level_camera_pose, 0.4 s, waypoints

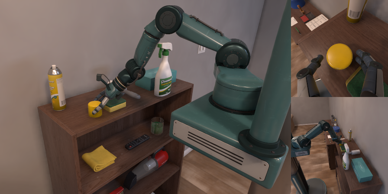R -189 409 796, -70 71 -7, -10 0 99, 76, tips 0 -46 122, 10 45 123, -10 45 123. Camera 1497, 2 41 91, 100 -4 0
R453602449430571493490500599076t500500500i500500500m500500500

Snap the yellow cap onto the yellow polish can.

R453602449430571493490500599067t500506500i500496500m500496500
